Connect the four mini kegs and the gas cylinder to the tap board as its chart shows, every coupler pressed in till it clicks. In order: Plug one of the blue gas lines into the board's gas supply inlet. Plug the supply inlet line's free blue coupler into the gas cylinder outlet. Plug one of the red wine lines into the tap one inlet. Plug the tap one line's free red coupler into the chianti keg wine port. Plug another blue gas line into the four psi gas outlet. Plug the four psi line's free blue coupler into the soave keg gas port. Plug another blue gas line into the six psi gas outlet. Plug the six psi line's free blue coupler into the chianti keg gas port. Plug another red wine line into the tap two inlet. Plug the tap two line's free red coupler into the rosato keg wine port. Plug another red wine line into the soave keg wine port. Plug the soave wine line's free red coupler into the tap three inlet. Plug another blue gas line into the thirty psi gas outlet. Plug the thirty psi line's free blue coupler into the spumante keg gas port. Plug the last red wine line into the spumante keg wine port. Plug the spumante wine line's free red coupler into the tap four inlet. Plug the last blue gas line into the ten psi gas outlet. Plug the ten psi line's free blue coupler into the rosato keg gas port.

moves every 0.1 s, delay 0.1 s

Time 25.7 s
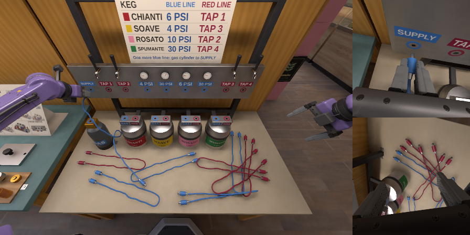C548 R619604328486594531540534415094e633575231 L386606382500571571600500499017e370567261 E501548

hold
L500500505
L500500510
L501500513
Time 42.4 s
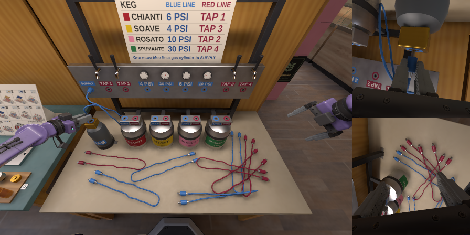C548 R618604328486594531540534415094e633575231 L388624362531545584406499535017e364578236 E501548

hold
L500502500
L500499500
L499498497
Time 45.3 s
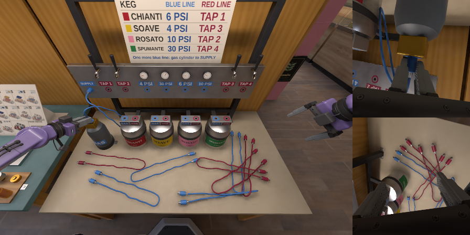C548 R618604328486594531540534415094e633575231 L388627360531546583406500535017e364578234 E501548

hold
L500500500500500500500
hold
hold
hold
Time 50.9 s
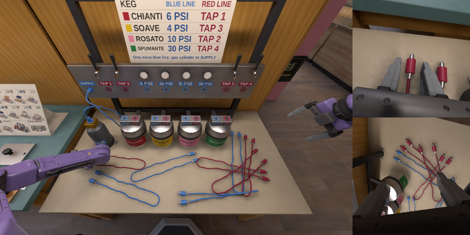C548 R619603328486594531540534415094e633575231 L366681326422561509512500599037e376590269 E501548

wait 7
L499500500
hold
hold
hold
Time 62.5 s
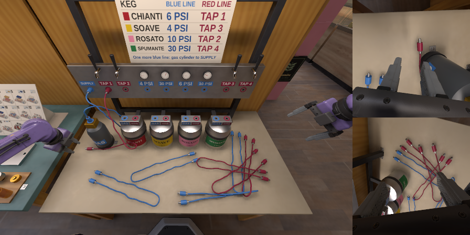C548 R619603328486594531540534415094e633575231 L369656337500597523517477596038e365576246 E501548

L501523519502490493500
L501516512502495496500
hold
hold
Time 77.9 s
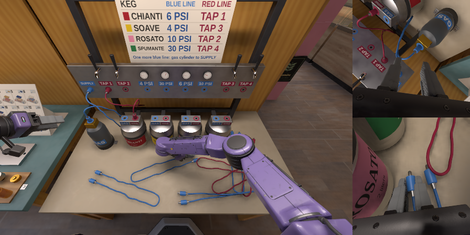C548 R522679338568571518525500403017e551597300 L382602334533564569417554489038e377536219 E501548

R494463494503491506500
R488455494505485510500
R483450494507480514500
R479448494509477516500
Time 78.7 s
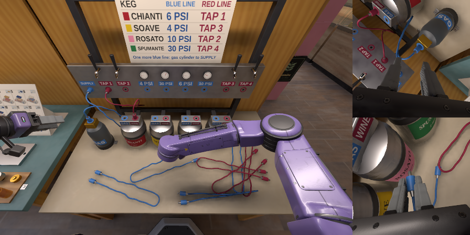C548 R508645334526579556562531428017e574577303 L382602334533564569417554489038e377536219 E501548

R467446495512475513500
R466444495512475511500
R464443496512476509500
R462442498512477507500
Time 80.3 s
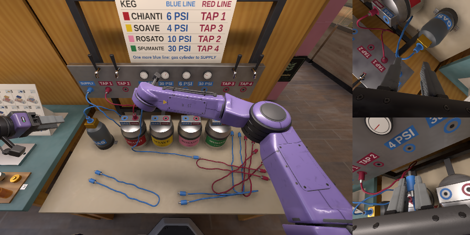C548 R461603371473564572592539500017e557568304 L382602334533564569417554489038e377536219 E501548

R500509531
R501506517
hold
hold
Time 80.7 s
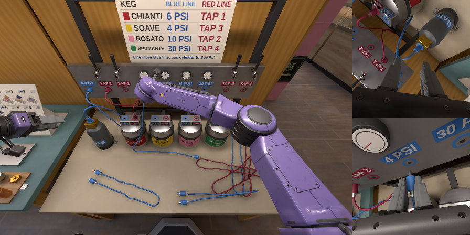C548 R461606382474565571593537500017e550571303 L382602334533564569417554489038e377536219 E501548

hold
R501500500
hold
hold
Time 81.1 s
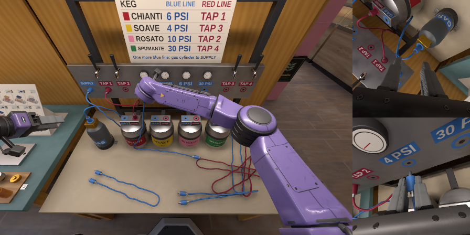C548 R461606382474565571593537500017e550571304 L382602334533564569417554489038e377536219 E501548

hold
R500500501
hold
hold
hold
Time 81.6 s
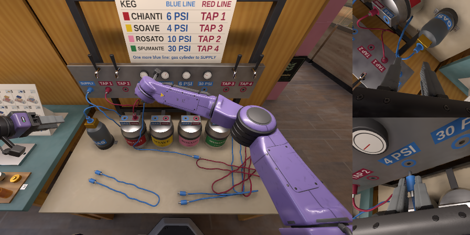C548 R461606382474565571593537500017e549571303 L382602334533564569417554489038e377536219 E501548

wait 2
R501499504
R502499508500501500500
R501500511
R500500509
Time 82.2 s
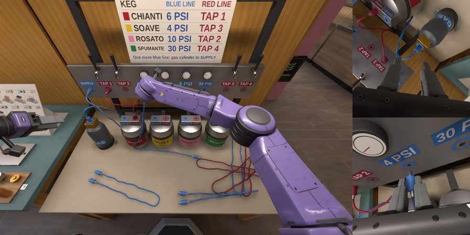C548 R461606384475565571593537499017e548571303 L382602334533564569417554489038e377536219 E501548

R500500508
R501499506
R501500505
R501500505
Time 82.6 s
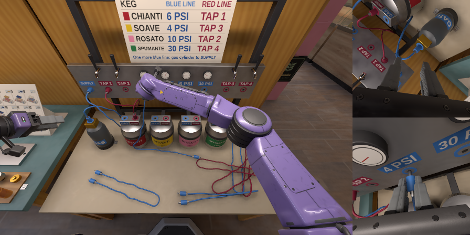C548 R461606386475565572593537499017e547572303 L382602334533564569417554489038e377536219 E501548

R500500504
hold
hold
hold
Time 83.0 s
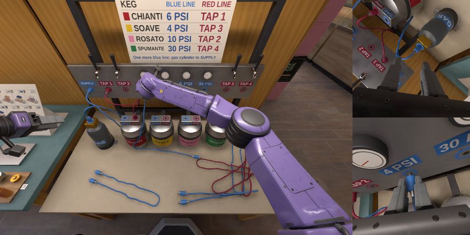C548 R461606388475565571593537499017e546572303 L382602334533564569417554489038e377536219 E501548

R502500505
R502500507
R503500509501501500500
R504500509
R505501510502502500500
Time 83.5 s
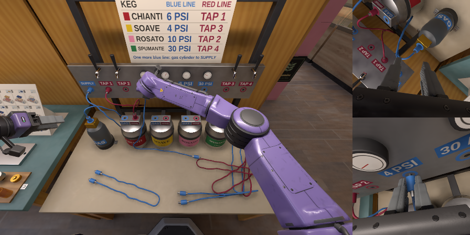C548 R461606389475565571593537499017e545572303 L382602334533564569417554489038e377536219 E501548

R505501512
R506501514
R507502515502502499500
R508502513
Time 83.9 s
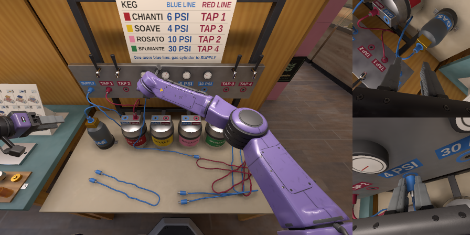C548 R462606391474565572593538499017e544573304 L382602334533564569417554489038e377536220 E501548

R508501511 L502500503
R505500506501502500500
R503500502500501500500 L502501504
R502499500
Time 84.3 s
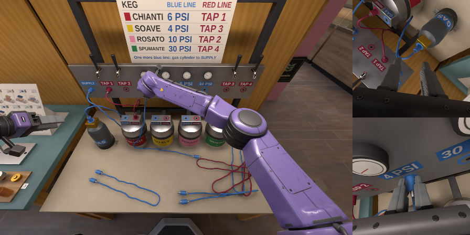C548 R462606391475565572593538499017e545573303 L383602334533564569417554489038e377536220 E501548

hold
R502499501 L500499499
hold
hold
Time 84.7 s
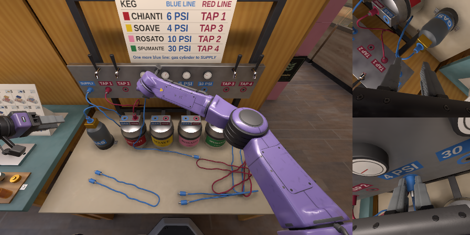C548 R461606390474565572593538499017e545572303 L382602334533564569417554489038e377536219 E501548

R502500501500500499521
hold
hold
hold
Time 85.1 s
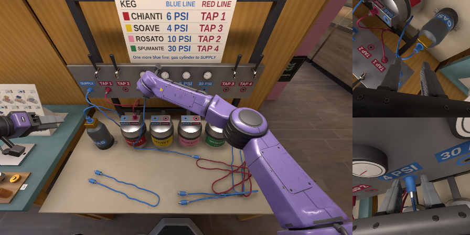C548 R461606390475565572593537499038e544572302 L382602334533564569417554489038e377536219 E501548

R500498499 L501500499
R503495494 L507497498501500498500
R508490489 L514494496502500496500
R518483482 L527494494504501490500
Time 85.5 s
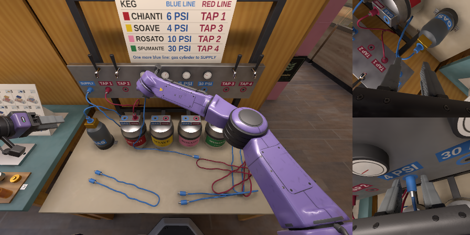C548 R462605389475565572593537499038e545572303 L383602334533564569417555489038e377536218 E501548

R530477478501498499500 L539497492506502485500
R545474476503495495500 L554502491507502479500
R557476476505491491500 L564507490506502476500
R566480479506489489500 L570511490504502476500
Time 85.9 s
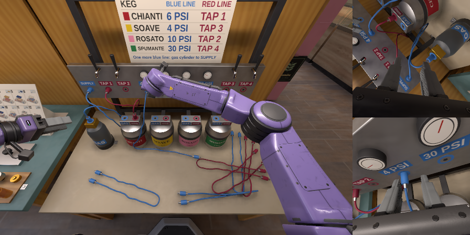C548 R473597381474564573594534503038e566565304 L398601331546551573430571495038e374545212 E501548

R571485481506488488500 L572513491501502477500
R572489484506488487500e571495477 L573516493498502480500
R572492484506488486500 L573518495495501482500
R571494484506488486500 L572520496492501484500
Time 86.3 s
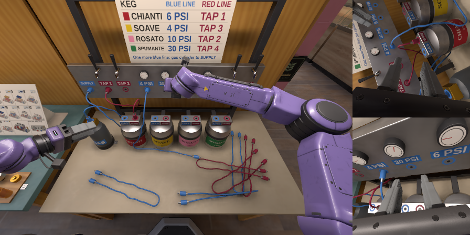C548 R498591374473562574596518520038e592562296 L424606328560535572452588497038e369558214 E501548

R572495484506488486500 L571521497490500486500
R572498483506488486500 L570523498488500488500
R573499483506488486500 L569524499487499491500
R572501482505488486500 L566525502486498493500
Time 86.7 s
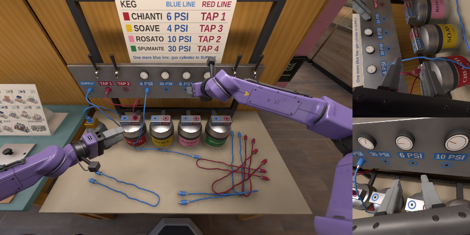C548 R521590369472560575594502533038e608562285 L447613327565533568466593487038e365565226 E501548

R572501481505488487500 L564526502484497494500e505560555
R571503479505488487500 L563528503481496496500e515568557
R570504478505488487500 L564529503479497499500e526565562
R570504477504488486500 L564531504477496502500e538560566
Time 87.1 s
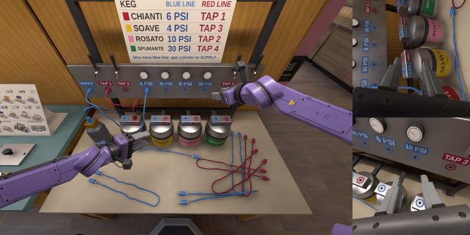C548 R550590361471560575586482548038e627567259 L474624328566542562476591465038e369591252 E501548

R571506476504488487500 L563533505475495504500e548552566
R570507475504489487500 L560533506474493507500e557541566
R569508474504489487500 L556534506473492510500e563528563
R566508472503489487500 L552534506473491512500e568517559
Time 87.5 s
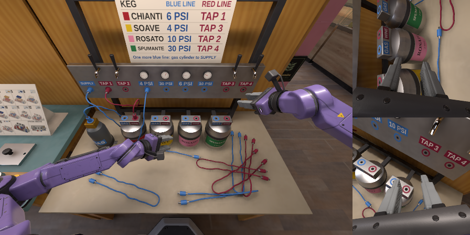C548 R572592353470560574576468557038e632572242 L494634330561560552475577441038e382604270 E501548

R565509471502489488500 L548536506473491514500e571507553
R564510470502489488500 L544537505473490516500e572500545
R563511470502489489500 L539538505474490517500e573496537
R557512470502489489500 L531536503477490517500e566495526
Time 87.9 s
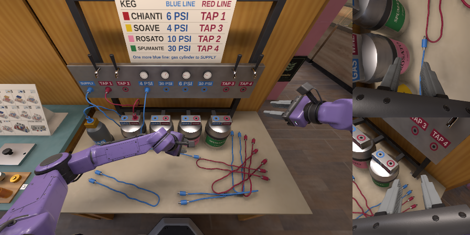C548 R595595343470562572562455565038e632577223 L512647332544583533473548416038e407609290 E501548

R549512473502491491500 L523533502481491515500
R537510478501493493500 L514528501486492512500
R526509484500496495500 L507523501490494508500
R514506491 L502514500
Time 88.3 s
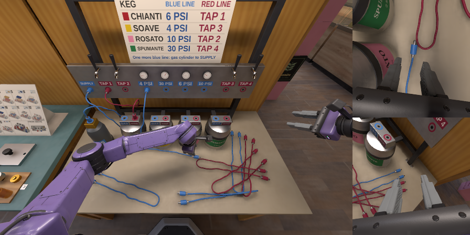C548 R614600332468564570547446570038e629581211 L522661333522597512478517404038e431607298 E501548

L500506501498499502500
hold
R500500500500500500500
hold
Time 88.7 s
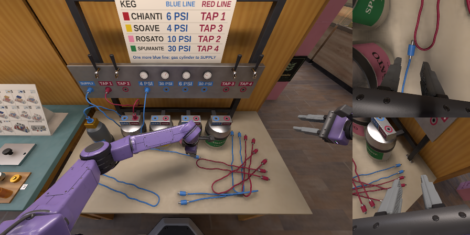C548 R617601331469565570546446571038e629581210 L522664333519598510479513403038e433607298 E501548

hold
L502506501500500500487
L504514502500499500500
L507524503501498501500
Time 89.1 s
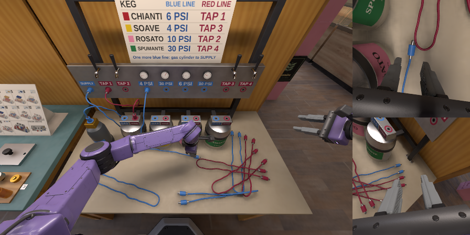C548 R617601331469564570546446571038e629581210 L523665333519598510479513403025e435608298 E501548

L508530504501497502500
L507532504501498502500
L505529503501498501500
L503522502
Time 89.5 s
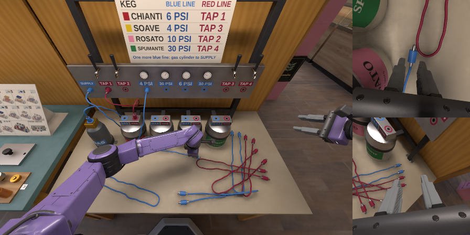C548 R617601331469565570546446570038e629581210 L525675335516598511481514403025e440611296 E501548

L501516500
L500511500
L500508500
hold
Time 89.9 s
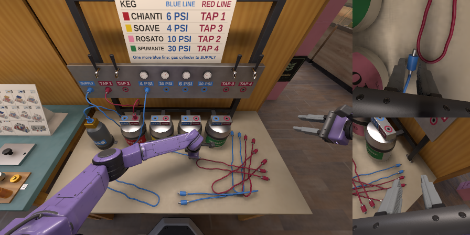C548 R617601331469565570546446571038e629581210 L526681335516598511482514403025e442613294 E501548

hold
L500500500
L500500500500500500475
hold
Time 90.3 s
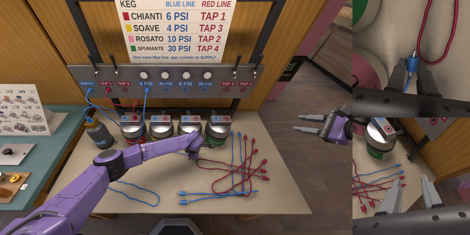C548 R617601331469565570546446571038e629581210 L526682335516598511482514403022e442613294 E501548

hold
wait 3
L499492498
L497484495e492497502
L492472489501501500500e483493505
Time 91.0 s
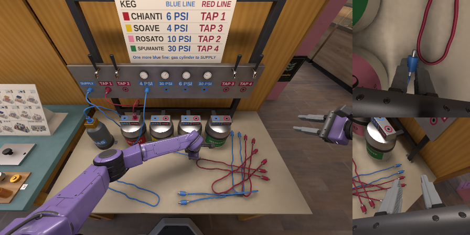C548 R617601331469565570546446571038e629581210 L526680335516598511482514403017e441612295 E501548

L488463484502502500500e475490506
R499499499 L484452484508507500500e466483509
L481445488514512499500e461478509
L479443492520516500500e459473508
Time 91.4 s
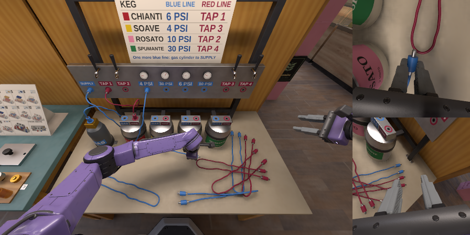C548 R617601331469564570546446571038e629581210 L522669330517597515479518404017e433610296 E501548

L478443496523517500500e461471505
L477445500525517502500e464468504
L477446503526516503500e466467502
L476448505528516506500e470466501
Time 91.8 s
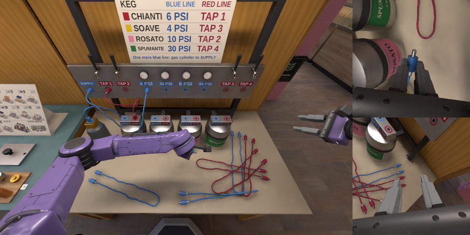C548 R617601331469564570546446571038e629581210 L514646329524589540459546422017e416597299 E501548

L476448508528515507500e473465499
L475450509529514509500e474464497
L474450511529513511500e474467494
L473453512529512513500
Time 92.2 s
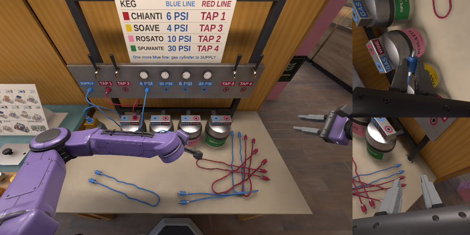C548 R617601331469564570546446571038e629581210 L505627331526572564442565451017e405584298 E501548

L472455513528510515500
L471459514528508517500
L469462515528507519500
L468469518527505522500
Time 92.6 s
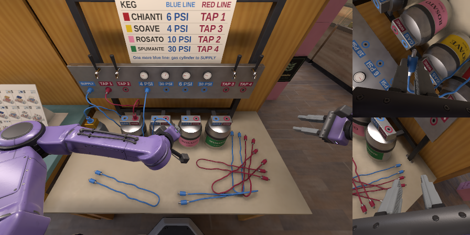C548 R617601331469564570546446571038e629581210 L496613335525553581427565479017e399576295 E501548

L467476521525503524500e484481488
Re500499499 L467486525523501526500
L467497530520499527500
L468510536517497527500
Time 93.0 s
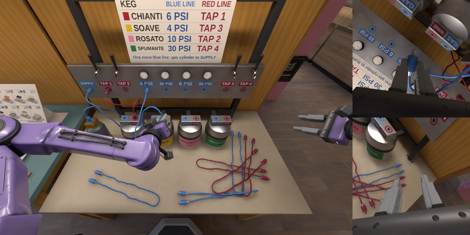C548 R617601331469564570546446570038e629581210 L483603344516529594408540503017e392567290 E501548

L471523540513496526500e504504504
L477530540509496522500
L484533536506497517500
L490528528503497511500
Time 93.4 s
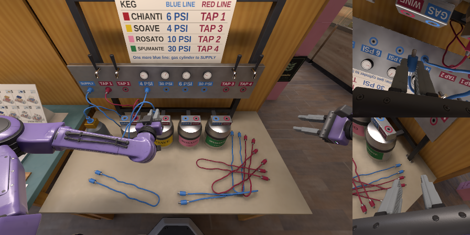C548 R617601331469564570546446570038e629581210 L474610356506517598401512503017e394568291 E501548

R500500500 L494523519501498507500
L498513510500499504500
L499506504
L500501501500500500500
